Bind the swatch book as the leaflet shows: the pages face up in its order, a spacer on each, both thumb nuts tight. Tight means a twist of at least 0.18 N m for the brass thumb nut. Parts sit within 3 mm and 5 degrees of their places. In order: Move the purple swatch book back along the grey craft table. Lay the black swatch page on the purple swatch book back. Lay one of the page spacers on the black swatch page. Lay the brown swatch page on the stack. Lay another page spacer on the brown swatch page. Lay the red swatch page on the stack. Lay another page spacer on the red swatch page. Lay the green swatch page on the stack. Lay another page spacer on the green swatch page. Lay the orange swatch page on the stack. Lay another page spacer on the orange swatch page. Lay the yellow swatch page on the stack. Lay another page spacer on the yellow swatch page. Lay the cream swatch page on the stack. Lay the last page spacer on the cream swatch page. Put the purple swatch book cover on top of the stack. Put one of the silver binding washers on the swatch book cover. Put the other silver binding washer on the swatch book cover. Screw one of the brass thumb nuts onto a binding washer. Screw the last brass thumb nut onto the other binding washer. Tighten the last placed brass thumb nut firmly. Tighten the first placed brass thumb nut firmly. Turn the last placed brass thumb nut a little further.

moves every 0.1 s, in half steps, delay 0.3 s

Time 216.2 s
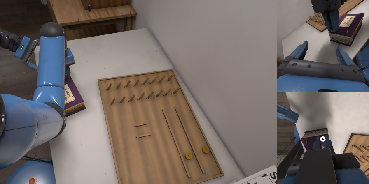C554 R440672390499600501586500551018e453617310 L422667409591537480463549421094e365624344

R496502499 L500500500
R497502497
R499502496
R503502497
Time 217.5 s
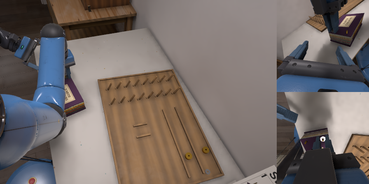C554 R440672390499600502586500551018e453617310 L422667409591537480463549421094e365624344

hold
R508492501500498500500
R523474502500492500500
R548470502500486500500
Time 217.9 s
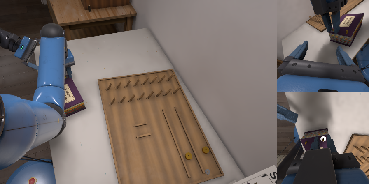C554 R440672390499600502586500551028e453617310 L422667409591537480463550421094e365624344

R582484501499482497500
R604498501499480497500
R608504500499480497500
R606504495499482497500
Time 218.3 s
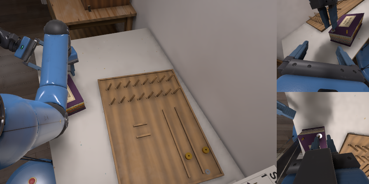C554 R448667391499600501582500558028e456617311 L422667409591537480463549421094e365624344

R605502492499484497500
R606498489500484500500
R605496484500482500500
R604496482499482497500
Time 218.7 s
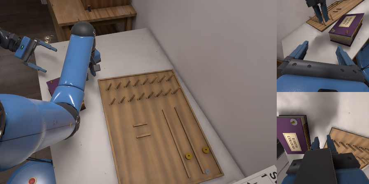C554 R472668390500600500572500569028e464617311 L422667409591537480463549421094e365624344

R605498480499484497500
R602498475500484500500
R602498470499482502500
R599498465499482502500
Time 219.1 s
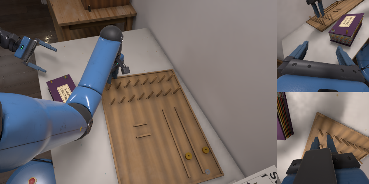C554 R495668387500600500562500578028e473616311 L422667409591537480463549421094e365624344

R597500460499482502500
R593500452499484502500
R590500445499484502500
R584502436499484502500
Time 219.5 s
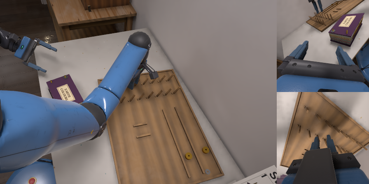C554 R518668380498600500551501586028e482615310 L422667409591537480463549421094e365624344

R580506431498484499500
R577510427498486499500
R575510425500486500500
R572508422500486500500
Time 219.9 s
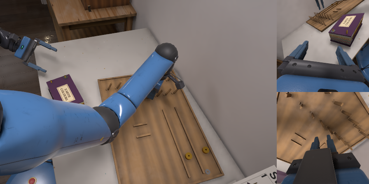C554 R538668367496600499540503592028e490614305 L422667409591537480463549421094e365624344

R568508420499486497500
R567508418499486497500
R564506414501488498500
R562504414501488498500
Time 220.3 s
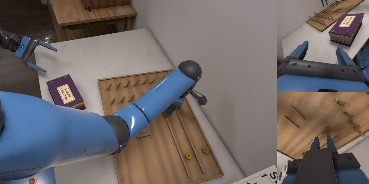C554 R552670352496600498531503595028e494614301 L422667409591537480463549421094e365624344

R560502413501486498500
R558500412501484498500
R555500409501484498500
R553498409501484498500
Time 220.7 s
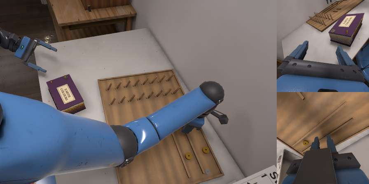C554 R569672331497600498519502598028e501613292 L422667409591537480463549421094e365624344

R553496409501482498500
R541504425501482498500
R524514457501486498500
R510516482501492498500
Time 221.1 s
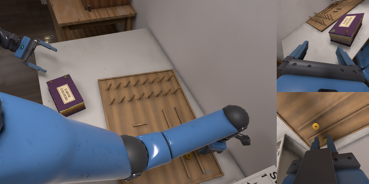C554 R581672310498600499507501600028e507612285 L422667409591537480463549421094e365624344

hold
hold
hold
hold
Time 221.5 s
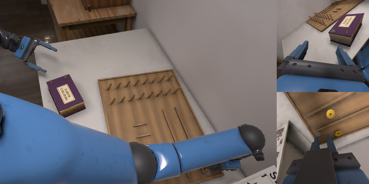C554 R586674302499600500498500600028e509611283 L422667409591537480463549421094e365624344

hold
R501518503498500499504
R503534503
R501536503501500498500
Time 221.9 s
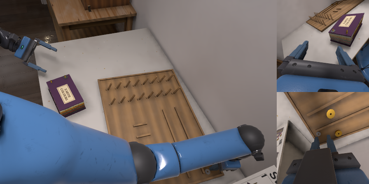C554 R586674302499600500498500600028e509611283 L422667409591537480463549421094e365624344

R501530503
R500528500
R502524501
R506514506
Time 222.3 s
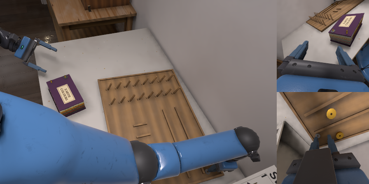C554 R586681302500600500498500600032e510610283 L422667409591537480463549421094e365624344

R512504513
R514504515
R514500514
R509480503
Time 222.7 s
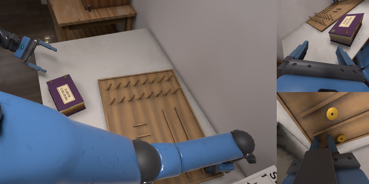C554 R587685303500600500498500600032e512608284 L422667409591537480463550421094e365624344

R501458490
R493458476
R491468471
R494482481
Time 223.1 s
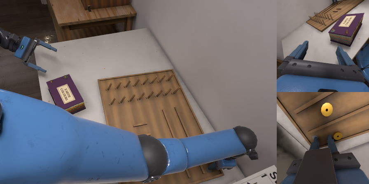C554 R590682305500600500498500600032e513608285 L422667409591537480463549421094e365624344

R498496493
hold
hold
hold
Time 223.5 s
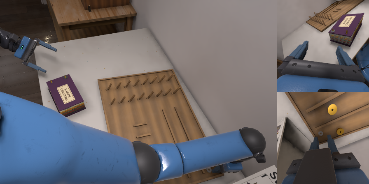C554 R588676301501600500498500600032e511610282 L422667409591537480463550421094e365624344

hold
hold
R493512495500500500493
R488526492
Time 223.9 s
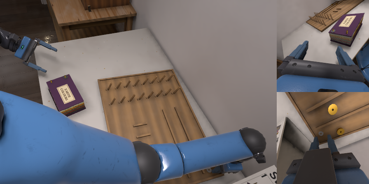C554 R589676301500600500498500600032e511610282 L422667409591537480463549421094e365624344

R490530492
R493526495
R496524499
R498522499
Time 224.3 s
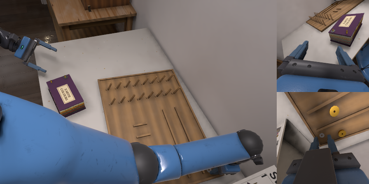C554 R587680300500600500498500600032e510611282 L422667409591537480463549421094e365624344

R500514500
hold
hold
R500500500500500500475
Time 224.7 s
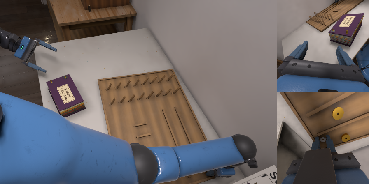C554 R586685299500600500498500600025e510610282 L422667409591537480463549421094e365624344

hold
hold
hold
hold
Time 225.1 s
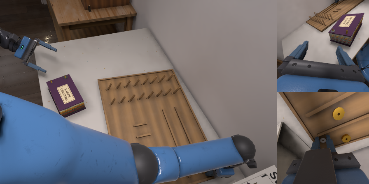C554 R586685299500600500498500600025e510610282 L422667409591537480463549421094e365624344

hold
R499488502500502500500
R495462507500504500500
R483456530497508501500
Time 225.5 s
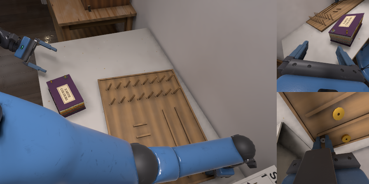C554 R586685299500600500498500600018e510610282 L422667409591537480463549421094e365624344

R465474564497516501500
R454490588497520501500
R450494593499518502500
R448494592499514502500
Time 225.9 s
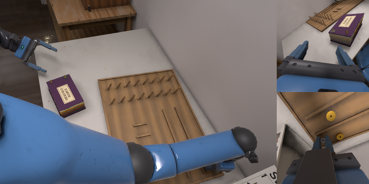C554 R584678304500600499503501600018e507612283 L422667409591537480463550421094e365624344

R447492591499514502500
R445490589501514503500
R442488586502512501500
R440488585500512500500
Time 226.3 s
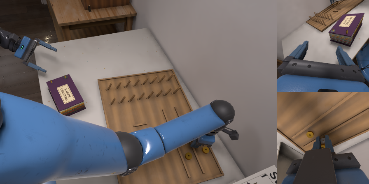C554 R571677327499600497518503598018e501614292 L422667409591537480463549421094e365624344

R437486584500512500500
R435484583502512501500
R433484580502512501500
R433482576503512499500
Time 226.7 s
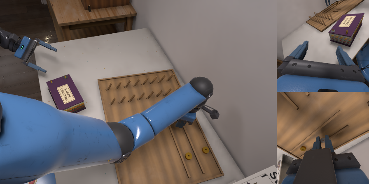C554 R557674346499600498527503596018e495614299 L422667409591537480463549421094e365624344

R428482572503514499500
R422482570502514501500
R419482567502512501500
R415488561500512500500
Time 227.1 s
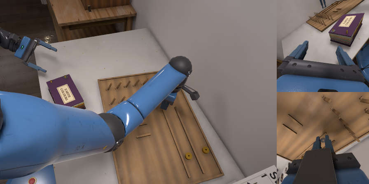C554 R542670364500600499537501593018e489615305 L422667409591537480463549421094e365624344

R411494553500514500500
R407498546502514501500
R402500538500514500500
R398500530500516500500
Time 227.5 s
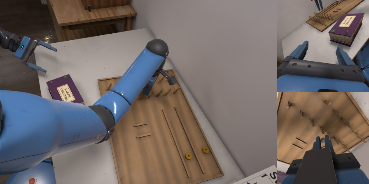C554 R525668376500600499545501589018e484614309 L422667409591537480463549421094e365624344

R398498525499516502500
R397498521497514501500
R397498517497514501500
R396498512499516502500
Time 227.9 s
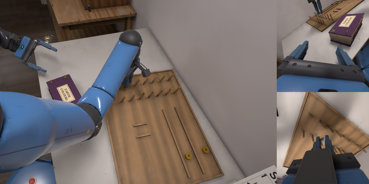C554 R503668384500600499555501583018e475616310 L422667409591537480463549421094e365624344

R395494508499516502500
R394492505499514502500
R395492503499514502500
R396490499499514502500
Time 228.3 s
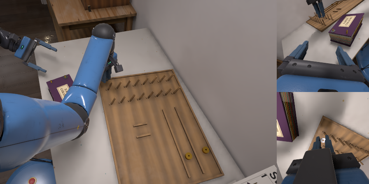C554 R477667388500600498566502575018e465617311 L422667409591537480463549421094e365624344

R395488497500516500500
R396488493502516501500
R397486491502516501500
R400484490502518501500
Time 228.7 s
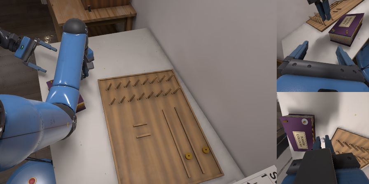C554 R454665388500600497574502567018e457618310 L422667409591537480463549421094e365624344

R402480489502520501500
R423488490502518501500
R460506494502512501500
R485512499500506500500
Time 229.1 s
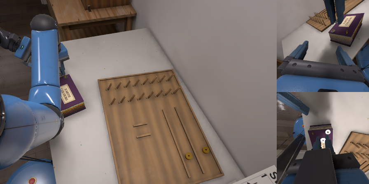C554 R431661386500600499583501556018e449617310 L422667409591537480463549421094e365624344

R496506499
R500502500
hold
hold
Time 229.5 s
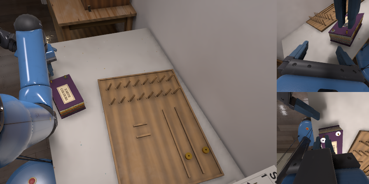C554 R425662385500600499586500551018e447617309 L422667409591537480463549421094e365624344

hold
hold
hold
hold
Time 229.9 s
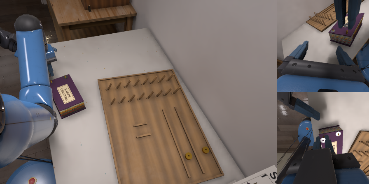C554 R425663385500600499586500551018e447617309 L422667409591537480463549421094e365624344

hold
R503510497
R505520493
R505524493
R504520495500498500500
R501516496
R501512498
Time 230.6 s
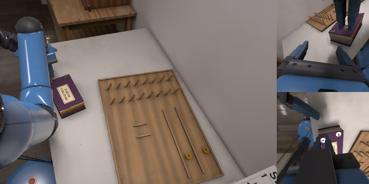C554 R426665384500600499586500551018e448618309 L422667409591537480463549421094e365624344

R500508500
R500504500
hold
hold
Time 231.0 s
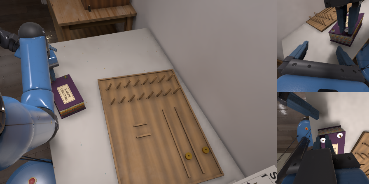C554 R426669384500600499586500552018e448618307 L422667409591537480463549421094e365624344

hold
R500508500
R500516500
R502512501
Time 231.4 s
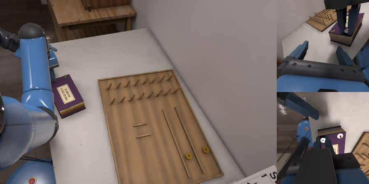C554 R426669384500600499586500552018e448618307 L422667409591537480463549421094e365624344

R501506503
R499502502
R496500501
R496500499
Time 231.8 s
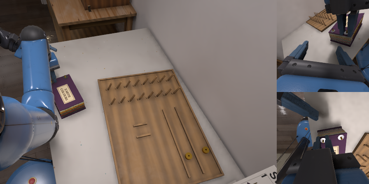C554 R427672384500600499586500552018e448618307 L422667409591537480463549421094e365624344

R498500495
R501500496
R503500497
R503500499
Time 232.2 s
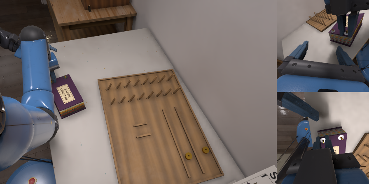C554 R426672384500600500586500552018e448618307 L422667409591537480463549421094e365624344

R499500502
hold
hold
hold
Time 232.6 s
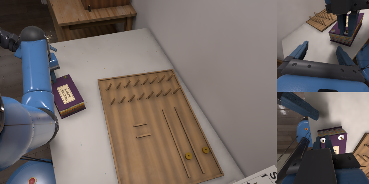C554 R427672383500600499586500552018e448618307 L422667409591537480463549421094e365624344

R500500500500500500514
R500500500500500500510
hold
hold
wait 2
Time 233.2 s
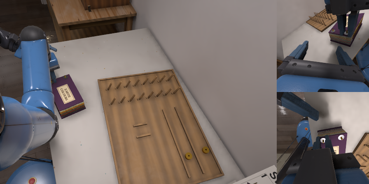C554 R426672384500600499586500552026e448618307 L422667409591537480463549421094e365624344

R506488502501502503500
R513464505501508504500
R537456511500516506500
R570470518500522511500
R593490520500526511500
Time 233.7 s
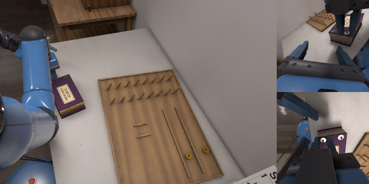C554 R427670384499600500586501551028e449618307 L422667409591537480463549421094e365624344

R602504519500526506500
R602508517499526502500
R604510513499526497500
R605510509499528496500
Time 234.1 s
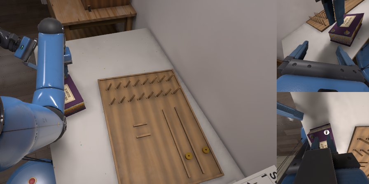C554 R443665388492600501594507535028e456618309 L422667409591537480463549421094e365624344

R606508508499530496500
R607504504498530493500
R606502499496530492500
R606500495498530495500
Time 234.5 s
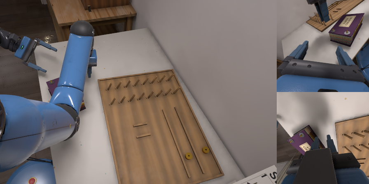C554 R467667391493600502599507514028e464617311 L422667409591537480463549421094e365624344

R605500490498530495500
R605500484498532495500
R603498479499532496500
R601498472499532497500
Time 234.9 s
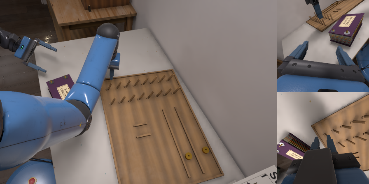C554 R491668390497600501600503491028e472615313 L422667409591537480463549421094e365624344

R601500468499532497500
R598500462501532498500
R596498457500532500500
R591500452498530499500
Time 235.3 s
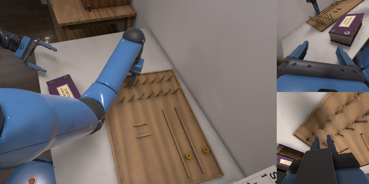C554 R511668386499600500595501469028e478614313 L422667409591537480463549421094e365624344

R589504447498530499500
R585506439500530500500
R583506434500528500500
R578506430498526499500
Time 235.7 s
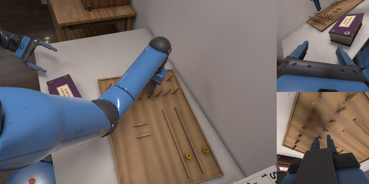C554 R535668375499600499583500445028e489612310 L422667409591537480463549421094e365624344

R576506429498526499500
R573506426500526500500
R570504423500524500500
R568502420499524497500
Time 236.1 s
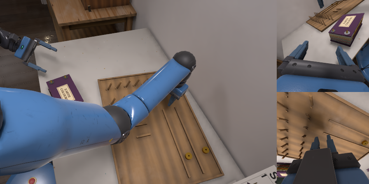C554 R553669360498600499569500428028e497611305 L422667409591537480463549421094e365624344

R567500420499524497500
R565500419500524500500
R563500416501526498500
R561500418501528498500
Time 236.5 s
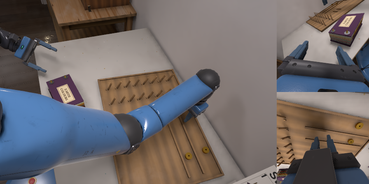C554 R569670343499600499554500416028e504610298 L422667409591537480463549421094e365624344

R556500420501530498500
R543504437501524498500
R523516466501516498500
R508518488500508500500
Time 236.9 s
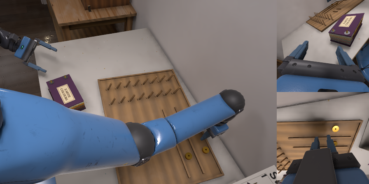C554 R583671325499600500535501406028e511607292 L422667409591537480463549421094e365624344

hold
hold
hold
hold
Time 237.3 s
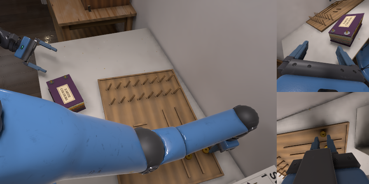C554 R588674318499600501525501403028e513606290 L422667409591537480463549421094e365624344

hold
R498512499498500499511
R496522501
R497524501
